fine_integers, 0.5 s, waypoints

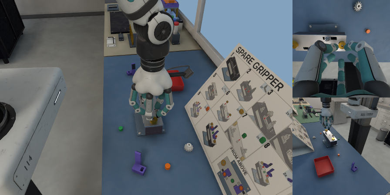R 403 176 137, 0 1 -100, -74 -67 0, 35, tips 0 -25 147, 24 -8 146, 15 20 146, -15 20 147, -23 -8 146. Camera 364 -261 548, 4 77 -64, 100 -6 0
40338,17567,13691,-28638,12776,42,3455,0,-2535,14692,2395,-763,14635,1519,2030,14640,-1484,2029,14660,-2340,-773,14641

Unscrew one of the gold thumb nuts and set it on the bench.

41030,17299,12282,-28007,14166,-1,3478,0,-2490,14692,2403,-774,14631,1549,2044,14638,-1497,2034,14657,-2331,-800,14645
